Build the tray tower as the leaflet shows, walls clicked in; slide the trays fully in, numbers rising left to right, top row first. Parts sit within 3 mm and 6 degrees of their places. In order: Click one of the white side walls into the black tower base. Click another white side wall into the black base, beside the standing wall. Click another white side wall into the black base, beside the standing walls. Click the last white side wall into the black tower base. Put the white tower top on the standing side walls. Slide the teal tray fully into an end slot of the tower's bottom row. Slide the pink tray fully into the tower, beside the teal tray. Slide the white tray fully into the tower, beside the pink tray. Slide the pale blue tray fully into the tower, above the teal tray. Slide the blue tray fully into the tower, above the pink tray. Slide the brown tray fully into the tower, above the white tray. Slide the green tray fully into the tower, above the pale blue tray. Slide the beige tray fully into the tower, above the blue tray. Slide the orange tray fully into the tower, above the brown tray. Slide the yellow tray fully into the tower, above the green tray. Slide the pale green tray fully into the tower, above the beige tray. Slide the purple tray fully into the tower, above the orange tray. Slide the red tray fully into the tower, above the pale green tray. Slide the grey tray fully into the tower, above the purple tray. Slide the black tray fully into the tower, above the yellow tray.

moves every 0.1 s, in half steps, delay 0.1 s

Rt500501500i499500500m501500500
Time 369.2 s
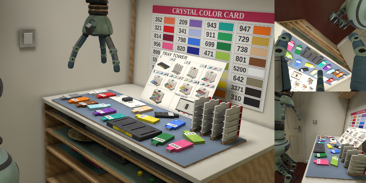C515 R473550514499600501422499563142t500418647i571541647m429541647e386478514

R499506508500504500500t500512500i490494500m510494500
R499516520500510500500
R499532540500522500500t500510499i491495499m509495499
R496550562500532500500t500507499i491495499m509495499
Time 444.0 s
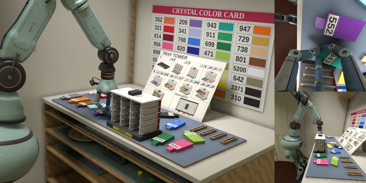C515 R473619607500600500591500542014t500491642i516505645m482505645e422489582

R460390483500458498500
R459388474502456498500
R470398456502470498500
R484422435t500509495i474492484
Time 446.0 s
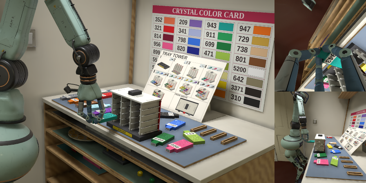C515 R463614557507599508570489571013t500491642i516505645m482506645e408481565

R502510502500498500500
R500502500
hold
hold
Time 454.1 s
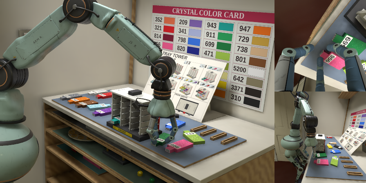C515 R528617529500600501569499572037t500474647i523513647m477513647e455511550

R516514498
hold
R500502500
hold
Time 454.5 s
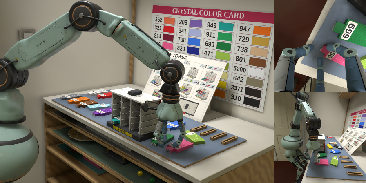C515 R533620529500600500575500566037t500474647i523513647m477513647e459516549

hold
R502506502
R501514504
R503522504498498500500
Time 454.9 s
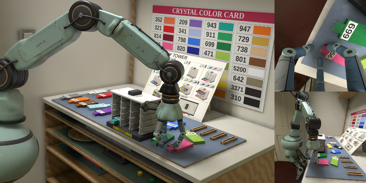C515 R533620529500600500575500566037t500474647i523513647m477513647e459516549

R503526504
R502522502
R500514500
R500506500
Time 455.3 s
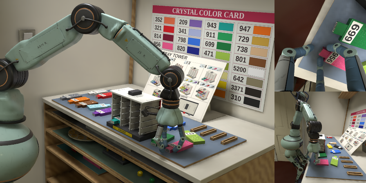C515 R534625529500600499574500567037t500474647i523513647m477513647e461518549

hold
hold
R500502500
R500504500
hold
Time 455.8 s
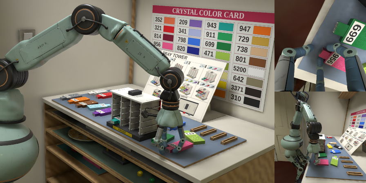C515 R534626529500600499574500567037t500474647i523513647m477513647e461519549

hold
R502502502t500512500i490494500m511494500
R503502504
R503502504t500511500i489494500m511494500
R501504504t500503499i498499499m504499498
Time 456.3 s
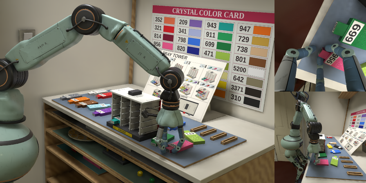C515 R534626530500600499574500567024t500483647i518510647m481510648e461519549

Rt500506496i488495494m514494493
Rt500513492i479490487m523489486
Rt500517490i473487482m529486481
Ri473488482m529487481
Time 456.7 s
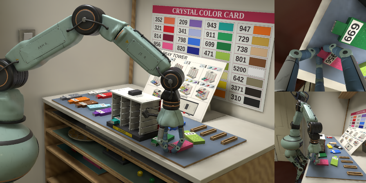C515 R535626530500600499574500567015t500490644i517506646m482506647e462519549

hold
Rm529488482
Ri473489483
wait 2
R500500500
R500494500
R498484500
R488472496500502500500
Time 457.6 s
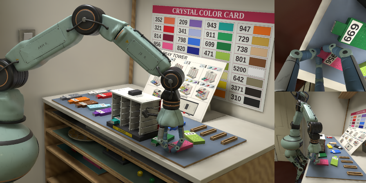C515 R535625530500600500574500567013t500492643i517506646m483505646e462519549

R471466492500504500500
R444462484502508500500t500512493m530489482
R416464479504512499500
R393466474504510499500
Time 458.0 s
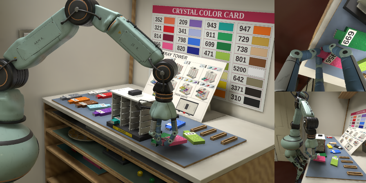C515 R526618528501600500577499563013t500492643i517506646m483506646e456511550

R378470478504504499500
R374478493504490497500
R379486514505480495500
R388494541504478497500
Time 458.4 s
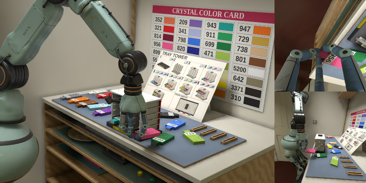C515 R500612526505600504576494565013t500492643i517506646m483506647e438495550

R396502567504480497500
R410510583504488499500
R426514585504496501500i472490483m530490481
R449520568504500501500
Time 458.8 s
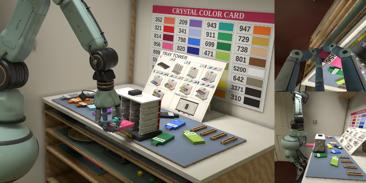C515 R479613541507599507568490573013t500492643i517506646m483506647e422486558

R470526546
R489524525
R499516508
R502508502
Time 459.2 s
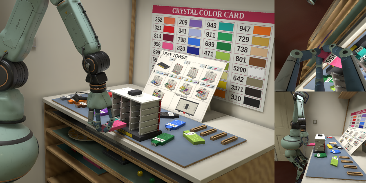C515 R473618550507599508568489572013t500492643i517506646m483506647e419485562

hold
R500500500
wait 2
R504502501500500498500t500511494i471491483m531490481
R508504503
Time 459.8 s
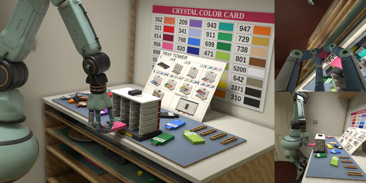C515 R473619550507599508568489572013t500492643i517506646m483506647e421485561

R510506503498500498500
R512504502
R512502502
R510500501
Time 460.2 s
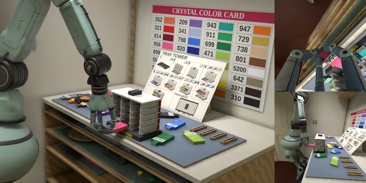C515 R475620550508599508568489572013t500492643i517507646m483506647e422486561

R510498501
R512498502
R510500503500502500500
R505500507500504500500
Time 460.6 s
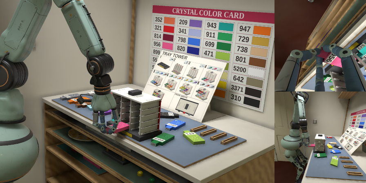C515 R477620550508599508568489572013t500493643i517506646m484507647e423486561

R501500508t500510494i470492482m530489481
R499500506500502498500
hold
hold
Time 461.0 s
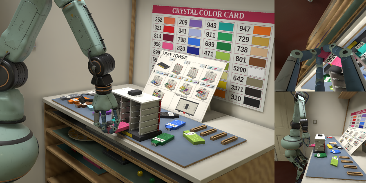C515 R478620552509599507570489571013t500493643i517506646m484507647e424486562

R497500496
R493500493
R487500490
R483500488502502500500
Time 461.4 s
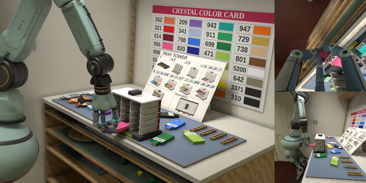C515 R477620551509599507570488571013t500493643i517506646m484507647e423486562

R485500492
R488500498502502500500t500509495i470493482
R494500501502502500500
hold
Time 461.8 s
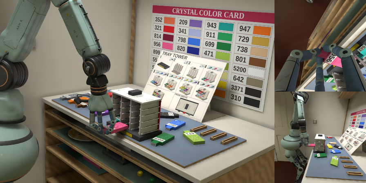C515 R474620550509599509571487570013t500493643i517506646m483507647e422485561

hold
hold
R504500501500498500500
R508500503500496500500
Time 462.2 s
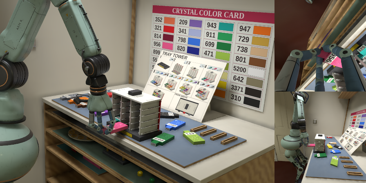C515 R474620550509599509571487569013t500493643i517507646m483507647e422485561

R510500503
R512500502
R512500500
R510500499
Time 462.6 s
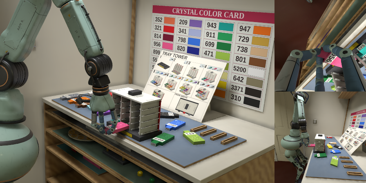C515 R476620550509599509570487570013t500493643i517507646m483507647e423486561

R510498501t501508495i469494481m530488480
R507498505
R505500509500504500500
R501500508
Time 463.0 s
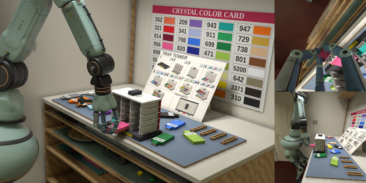C515 R478620551509599509570487570013t500492643i517506646m484507647e424486561

hold
hold
hold
R498500498
R493500493t501507496i468495481
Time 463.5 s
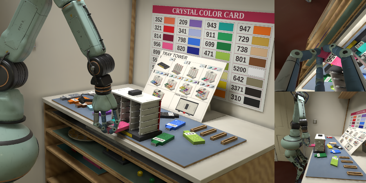C515 R478620552509599509571487570013t500492643i517506646m484507647e424486561

R487500490500502500500
R483500490t501507496
R483500492500504500500t501507496
R488500496t501507496
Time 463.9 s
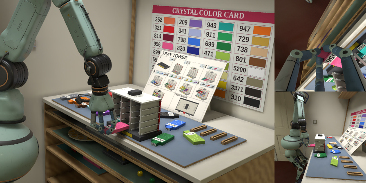C515 R475620550509599509571487569013t500492643i516508646m483506647e422486561

R494500501t501507496i470491481m532491480
Rt501507497i472487481m534495480
Ri473485481
Rt500506497i474484481m535497480
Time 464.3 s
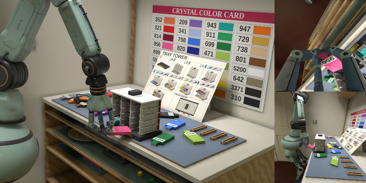C515 R474620550509599509572487568013t500493642i513512646m481502646e421485561

R500500500500498500500m535498480
R498502498499486496500i474484482m536498480
R498502498499470492500i475484482
R498502498498454488500m536498479
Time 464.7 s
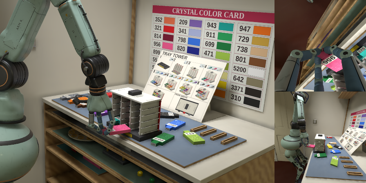C515 R473620549510599509567486573013t500493643i515510646m482503646e421485561

R500502500494448485500
R504502503495462489500
R505502505499478496500i469494482m530489480
R503502504498490498500i467496482m529488481
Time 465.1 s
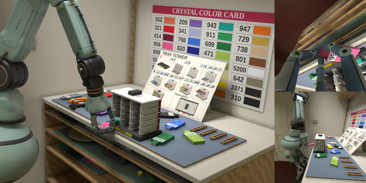C515 R474620549516598510540484590013t500492643i519502646m486510646e421485561

Ri467497481m529488480
Ri467497482m530487480
Ri467498482
Rt501506497i467499482m528488481
R502500502t501505498i468500484m526488483
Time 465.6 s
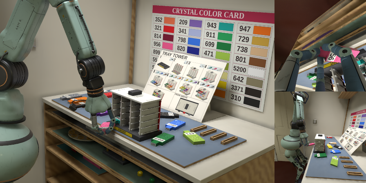C515 R474621549516598510537485592013t500492643i519502646m486509646e421485561

R500500500502502500500t501504498i469501484m525489484
R496498497502504500500t501504498i469502485
R495498493502508502500t501503499i471500486m525490485
R495496493501518504500t501503499m526493485
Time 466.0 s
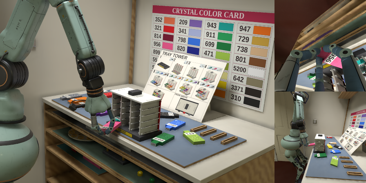C515 R474621549516598511539484591013t500492643i516508646m483505646e421485561

R496494497501528508500t501502499i475494486m528496485
R498494502501534508500t501502499i477492487m529499486
R498494502501536508500t501502499i478491487
R498494502501530508500i478490487m529500486
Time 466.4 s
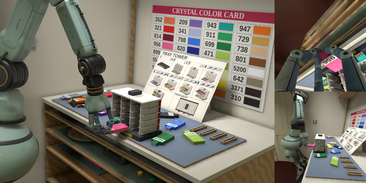C515 R473620549513599508558486580014t500492643i514511646m481503646e420485561

R500496502501518504500m530500486
R500500500502508502500i478490487m530501486
R500500500i478490487
hold
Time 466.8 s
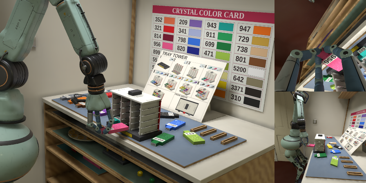C515 R472619549510599508568487572014t500492643i516509646m482505646e420485561

hold
Ri475495487m527496486
R504500503500498498500i474497487m525494486
R507502505502496498500t501502499i473499487m524492486
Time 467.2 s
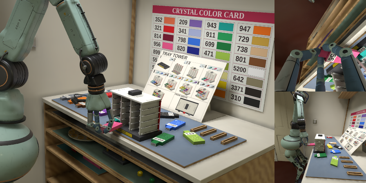C515 R473619549510599508568487573014t500492643i519504646m485510646e420485561

R509502507504494501500
R509502505504494501500t501502499i472499486m524491486
R498500502500500500500t501502499i473500487
Rt501503499i472501487
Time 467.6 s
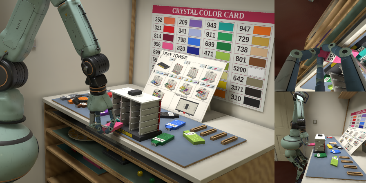C515 R474619549510599510565486575014t500491644i518503646m484508646e421485561

Rt501502499i472501487
Rt501503499m524491486
Rt501503499i472502487
Rt501503499
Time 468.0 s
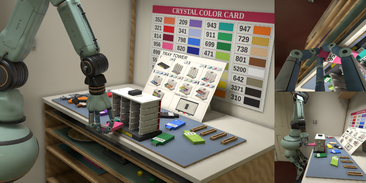C515 R473619550510599509566486574014t500491644i518504646m484508646e421485561

R502500502502498498500t501503499
R501500504502492498500t501503499
R502500502500490500500t501503498m524491486
R502500502500486500500t501503498
